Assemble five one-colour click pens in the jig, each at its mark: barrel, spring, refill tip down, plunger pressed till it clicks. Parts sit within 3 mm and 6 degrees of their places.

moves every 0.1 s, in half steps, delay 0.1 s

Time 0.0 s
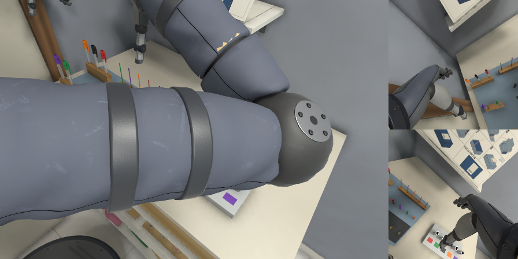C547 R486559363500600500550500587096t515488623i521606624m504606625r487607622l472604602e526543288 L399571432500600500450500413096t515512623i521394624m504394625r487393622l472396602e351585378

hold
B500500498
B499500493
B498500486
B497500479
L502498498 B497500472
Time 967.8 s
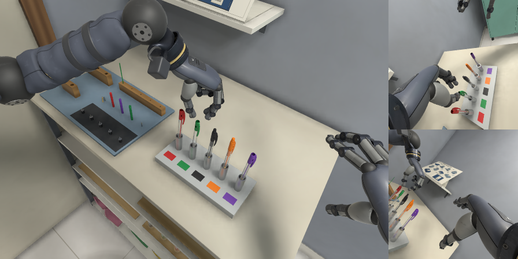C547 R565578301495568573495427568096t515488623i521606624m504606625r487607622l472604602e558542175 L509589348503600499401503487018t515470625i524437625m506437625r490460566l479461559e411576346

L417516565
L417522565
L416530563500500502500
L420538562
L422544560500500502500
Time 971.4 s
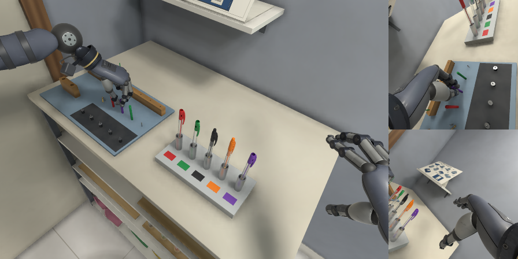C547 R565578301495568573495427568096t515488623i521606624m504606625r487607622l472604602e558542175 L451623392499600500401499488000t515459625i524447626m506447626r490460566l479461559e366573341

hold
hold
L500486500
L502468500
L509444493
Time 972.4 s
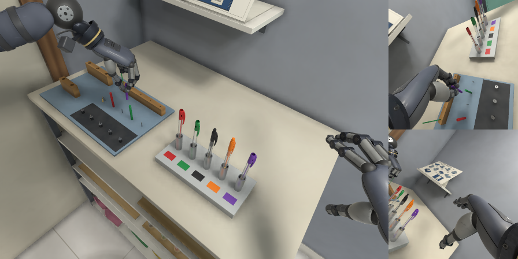C547 R565578301495568573495427568096t515488623i521606624m504606625r487607622l472604602e558542175 L460602385500600500401500488000t515458624i524445626m506445625r491460565l478461558e367569345

L576448442
L578448442
L578448442502500498500
L576448440
L576450440
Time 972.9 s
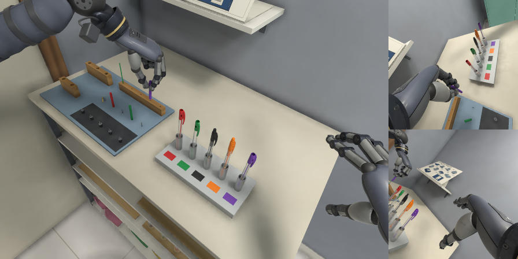C547 R565579301495568573495427568096t515488623i521606624m504606625r487607622l472604602e558542175 L480588369501600501401501488000t515458624i524445626m506445625r491460565l478461558e382570350

L578454440
L582464437
L583472435502500498500
L585482435
L585490435
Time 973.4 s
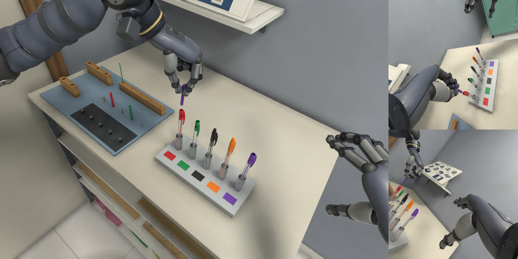C547 R565579301495568573495427568096t515488623i521606624m504606625r487607622l472604602e558542175 L504578351502600502401502488000t515458624i524445626m506445625r491460565l478461558e410569351

L585494433
L585496435
L585498435
L585500435502500498500
L576506440
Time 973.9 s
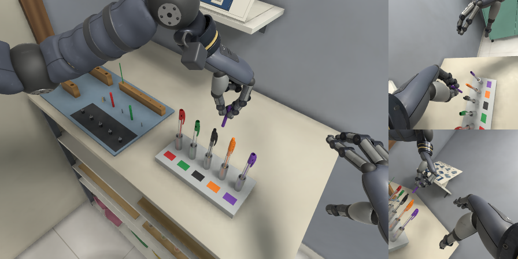C547 R565579301495568573495427568096t515488623i521606624m504606625r487607622l472604602e558542175 L527577333502600502401502488000t515458624i524445626m506445625r491460565l478461558e433567344

L565514448
L547516463
L529514478
L513508490
L504502497500500498500
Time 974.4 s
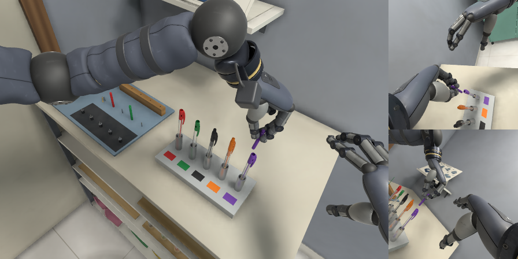C547 R565579301495568573495427568096t515488623i521606624m504606625r487607622l472604602e558542175 L539581324502600502401502488000t515458624i524445626m506445625r491460565l478461558e443567338

hold
hold
L494508499497500490500
L490518499494500485500
L490522499496500488500
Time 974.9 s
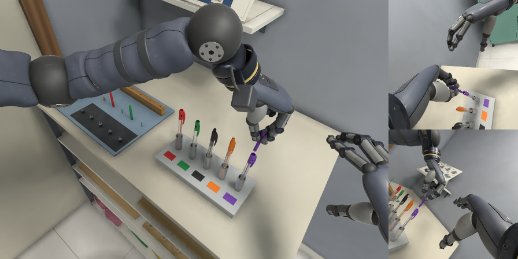C547 R565579301495568573495427568096t515488623i521606624m504606625r487607622l472604602e558542175 L538582324507600501401507488000t515458624i524445626m506445625r491460565l478461558e441568338

L496518501
L502520502
L504522501
L502516502
hold
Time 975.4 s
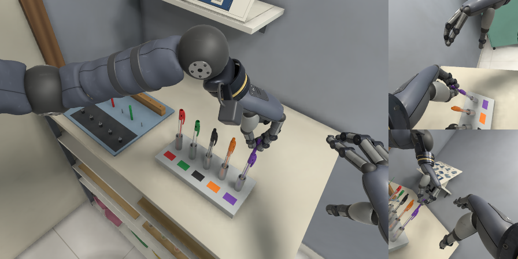C547 R565579301495568573495427568096t515488623i521606624m504606625r487607622l472604602e558542175 L538587324510599500401510488000t515458624i524445626m506445625r491460565l478461558e437573337

hold
L498498500
hold
hold
L500504500
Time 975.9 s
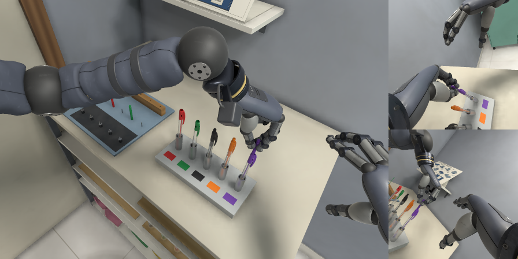C547 R565579301495568573495427568096t515488623i521606624m504606625r487607622l472604602e558542175 L538587324510599500401510488000t515458624i524445626m506445625r491460565l478461558e437573337

L500508498
L500512498
L500514500
L500516502496500503500
L500516502493500507500
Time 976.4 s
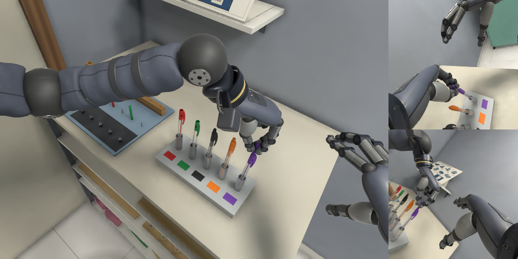C547 R565578301495568573495427568096t515488623i521606624m504606625r487607622l472604602e558542175 L538590324510599500401510488000t515458624i524445626m506445625r491460565l478461558e436574336

Lt501502500i500499500m500498501
Lt500507500i500495500m500494501r500500501l501500501
L500500500t500510500i500492500m500492501
Lt500509500
hold
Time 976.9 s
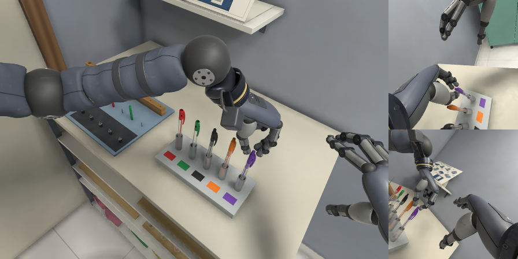C547 R565579301495568573495427568096t515488623i521606624m504606625r487607622l472604602e558542175 L538592324507600497401507488012t515466624i524439626m506439626r491460566l479461559e437574336

hold
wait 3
L500492500
L500482500
L500470500
L500466500
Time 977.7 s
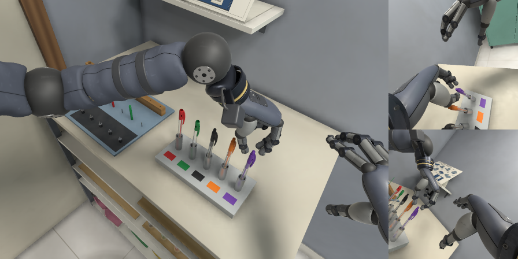C547 R565578301495568573495427568096t515488623i521606624m504606625r487607622l472604602e558542175 L538590324507600497401507488018t515470624i524437626m506437626r491460566l479461559e437573336

L500468500
L500478500
L500488500
hold
L498498500
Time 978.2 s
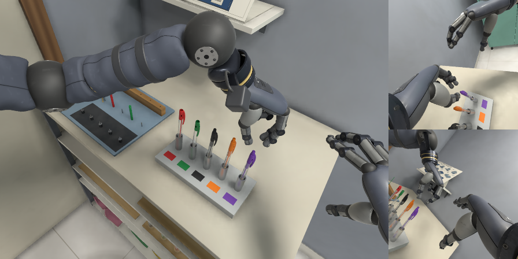C547 R565579301495568573495427568096t515488623i521606624m504606625r487607622l472604602e558542175 L538584324507600497401507488018t515470624i524437626m506437626r491460566l479461559e439571337

hold
hold
Lt500505501i500494501m500503497
Lt500517502i498480502m499514485
Lt500531501i497468501m499518468
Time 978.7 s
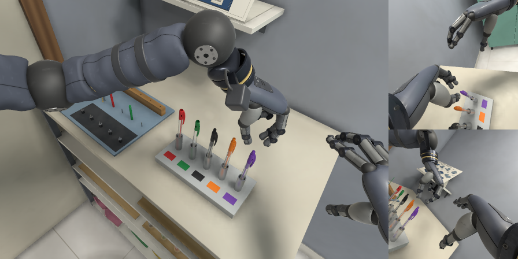C547 R565579301495568573495427568096t515488623i521606624m504606625r487607622l472604602e558542175 L538583324507600497401507488025t515476626i524428627m506443620r491460566l479461559e439571337

Lt501533498i494468497m500513459
Lt500526496i494479495m501506470
Li495491497m501501486
Lm500500494
Lm500499496
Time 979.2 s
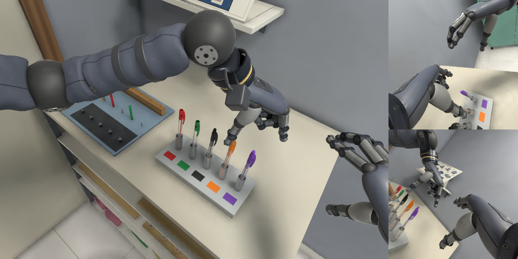C547 R565579301495568573495427568096t515488623i521606624m504606625r487607622l472604602e558542175 L538583324507600497401507488069t515512623i516397625m506457578r491460566l479461559e439571337

L500500500i499498499
L494502503t500487501i499508501
L486502512t500483500i499512501
L469504525500498500500t500485497i500511500
L451508538498496500500t500489491i500506498
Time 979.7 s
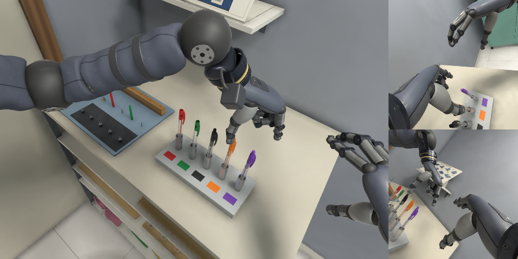C547 R565579301495568573495427568096t515488623i521606624m504606625r487607622l472604602e558542175 L535584327507600497401507487049t515496623i515408626m506456575r491460566l479461559e436572339

L435512550498496500500t501488484i500509488
L424514560498496502500t501490486i501512482
L418516563498494502500t501488492i501510485
L417516565498494502500t501490497i502509493
L417516565498496502500t501488500i501510499e410500523
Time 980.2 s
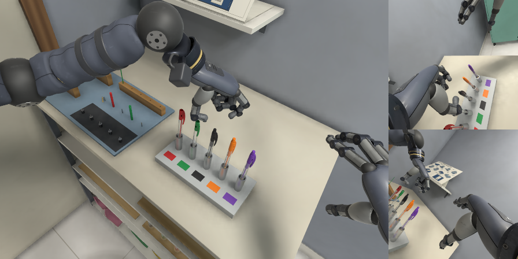C547 R565578301495568573495427568096t515488623i521606624m504606625r487607622l472604602e558542175 L517587340506600496402506483025t516480607i516423608m506456575r491460566l479461559e421575344

L417514565498496502500t501494500i501507500
L417516565498494502500t500500499i501503499m500500498r500500499l500500499
L417516565t499507500i500502500m500500499r499500500l500500501
L417518565498496502500t500501500i501505500l500500501
L418522563498494502500t500498500i500504500m500500501r500500501
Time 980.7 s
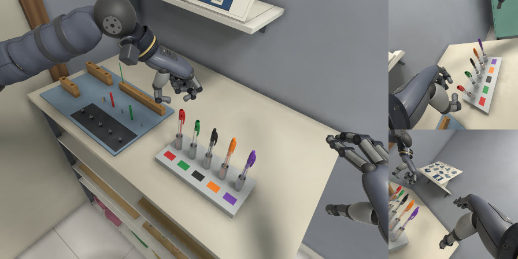C547 R565578301495568573495427568096t515488623i521606624m504606625r487607622l472604602e558542175 L493592360505600495402504478016t517476607i517433608m506457573r490460566l479461560e393574349

L418526563498494502500t500496500i500503500
L420530562498496500500t500497500
L420534562498496500500t501493497i502508497m500500498r500500498l500500498
L420536562498494502500t500499500i500501500m500500501r499500500l500500499
L420536562500494502500t500498499i500502499m500499500
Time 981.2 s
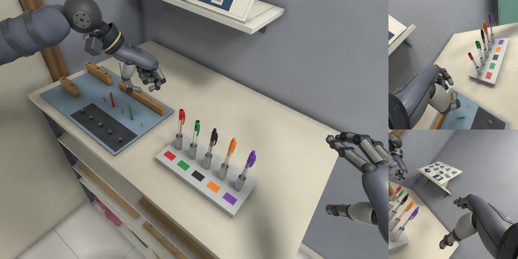C547 R565578301495568573495427568096t515488623i521606624m504606625r487607622l472604602e558542175 L473599375505600493403503474006t517469605i519440606m506457573r490460565l479461559e377571347

L420536560500496502500t500501501i499496501m500500501r500500501l500500501
L420534560498496502500
L420534562498494502500
L422536562498494500500
L420536562498496500500
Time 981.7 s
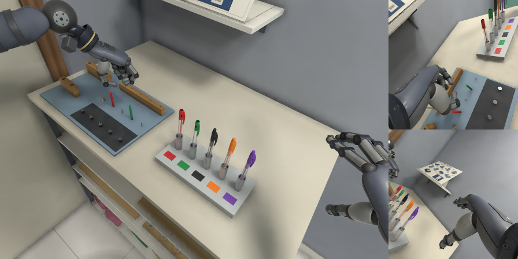C547 R565578301495568573495427568096t515488623i521606624m504606625r487607622l472604602e558542175 L452609392504600493405501469008t517470606i518436607m506457574r490460566l478461560e364567344

L422538560500496502500
L426544557500494502500
L438554548
L458566532
L476566518500498502500
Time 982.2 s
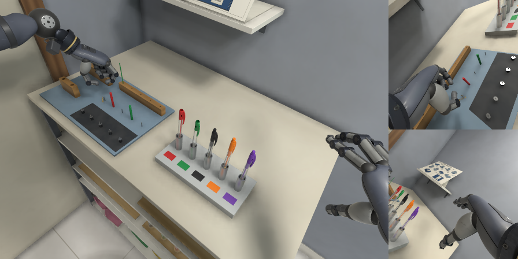C547 R565578301495568573495427568096t515488623i521606624m504606625r487607622l472604602e558542175 L433623407504600492406501466008t517470606i518436607m506457574r490460566l478461560e361568342

L485550510
L493530505
L496512501500500500500
hold
hold
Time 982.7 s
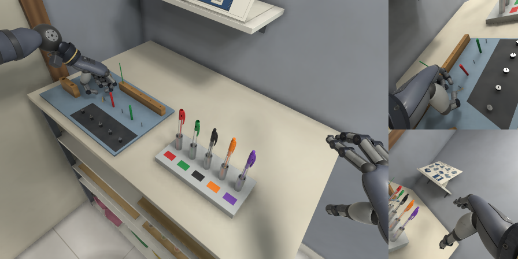C547 R565579301495568573495427568096t515488623i521606624m504606625r487607622l472604602e558542175 L431631408503600492406500465008t517470606i518436607m506457574r490460566l478461560e363570342

Lt500499500i500501500
Lt500496499i500504499m500500499r500500499l501500499
Lt500499500i500501500m500499500r500501500l501500500
L500500500t501495498i501504498m500500498r500500498l500499498
Lt500501500i500501500m500500501r500500501l500500501
Lt500497499i500504499m500500499r500499499l500500499
Lt499502502i499498502m500500501r500500501l500500501
Lm500500501
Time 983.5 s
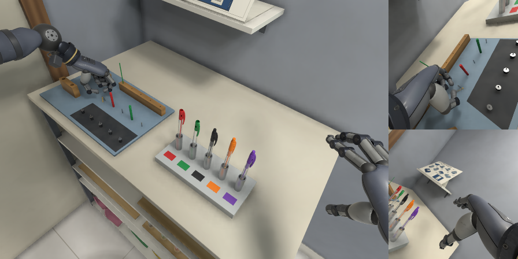C547 R565578301495568573495427568096t515488623i521606624m504606625r487607622l472604602e558542175 L431631408503600492406500465002t518466605i518440606m506457573r490460565l479461559e363570341

hold
L500504500t500501500
L502512500
L502520500
L502526500
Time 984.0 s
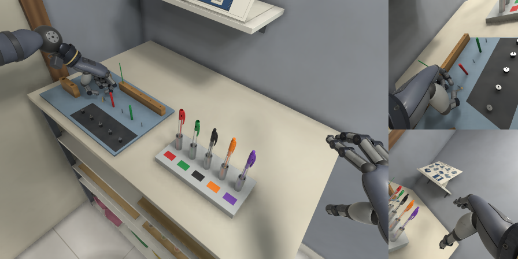C547 R565578301495568573495427568096t515488623i521606624m504606625r487607622l472604602e558542175 L431632408503600491406500465005t517468606i518438608m506457574r490460566l478461559e364571341

L500526500
L500522500
L498516500
hold
hold
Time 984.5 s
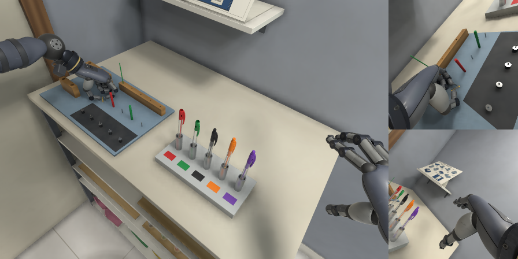C547 R565578301495568573495427568096t515488623i521606624m504606625r487607622l472604602e558542175 L431637408503600492406500465005t517468606i518438608m506457574r490460566l478461559e366573341

L500504500t500497500i500503500
Lt500495500i500505500
hold
Li500504500
Li500504500
Li500504500
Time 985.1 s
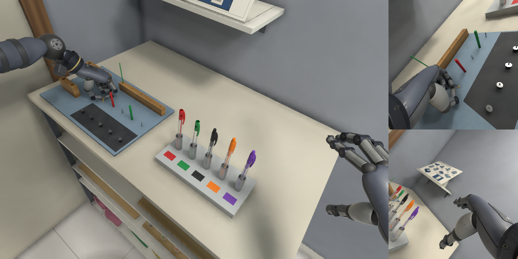C547 R565579301495568573495427568096t515488623i521606624m504606625r487607622l472604602e558542175 L431637409503600492406500465000t517463606i518442607m506457574r490460566l478461559e366573341

Lt500498500i500504500
Li500504500
Lt500500501i500501501
Lt500499499i500501499m500500499r500500499l501500499
Lm500500497r500500497l501500498
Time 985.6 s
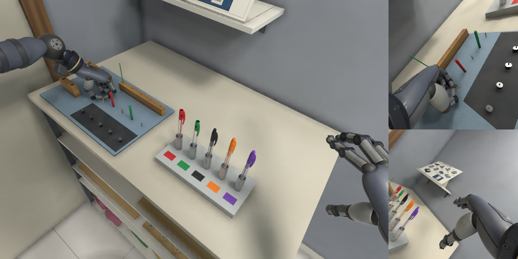C547 R565578301495568573495427568096t515488623i521606624m504606625r487607622l472604602e558542175 L431637409503600492406500465000t517462606i519446608m506457574r490460566l478461559e366573341

Lt501498499i501502499l500500497
Li500502500m500500497r500500497
Lm500500497r500499498l500499498
hold
hold
L498498498
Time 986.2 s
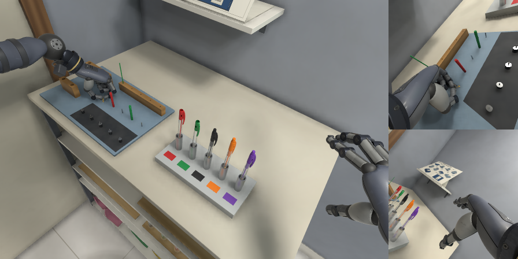C547 R565578301495568573495427568096t515488623i521606624m504606625r487607622l472604602e558542175 L431637409503600492406500465000t518462606i519447607m506457569r490459562l479460556e366573341

L498492498
L498486500
L500482500
L500480500
L500480500
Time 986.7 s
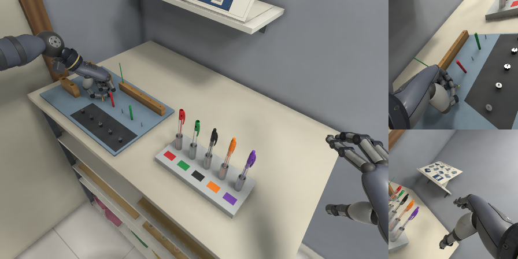C547 R565578301495568573495427568096t515488623i521606624m504606625r487607622l472604602e558542175 L431634408503600492406500465000t518461606i519447608m506457569r490459562l479460556e364572341

L500480500
L500482500
L500488500
hold
hold
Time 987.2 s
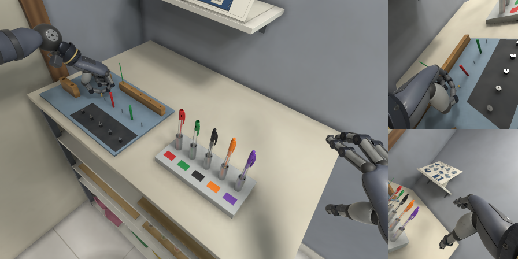C547 R565578301495568573495427568096t515488623i521606624m504606625r487607622l472604602e558542175 L431630408503600492406500465000t518461606i519447608m506457569r490459562l479460556e363571341

hold
R500508500504500501500
R498520502510500503500
R500536502520500501500 Lt500499500i501502499r500500499l500500499
R502546502527500502500
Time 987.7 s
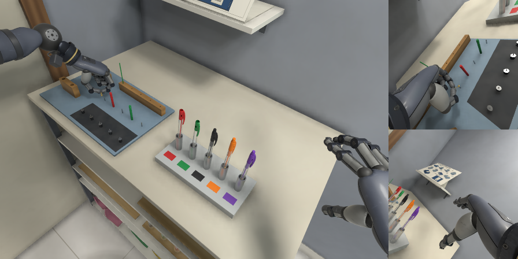C547 R565581302494564577496423564096t515488623i521606624m504606625r487607622l472604602e557545176 L431630408503600492406500465000t518461606i519447608m506457569r490459562l479460556e363571342

R502554502529500502500
R501552504529500502500
R499540504522500501500
R498526502514500502500
R498512500508500501500
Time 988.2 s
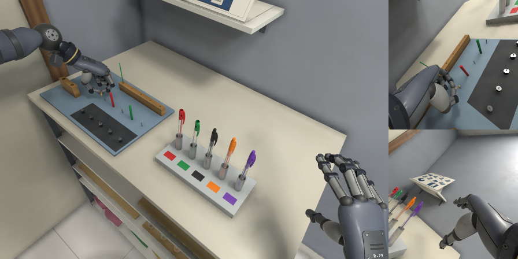C547 R565592303494544589497410544096t515488623i521606624m504606625r487607622l472604602e551563179 L431630408503600492406500465000t518462606i520447608m506457569r490459561l478460555e363571342

hold
R500500500
hold
L500498500
L500484500
L500466500
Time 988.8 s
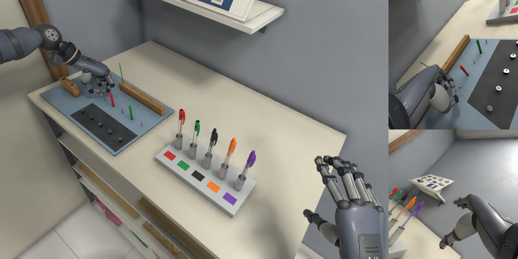C547 R565594303493542590497409542096t515488623i521606624m504606625r487607622l472604602e550566180 L431629408503600491406500465000t518462606i520447608m506457569r490459561l478460555e363570342

L500440500
L500418500
L500400500
L500390500
L500386502
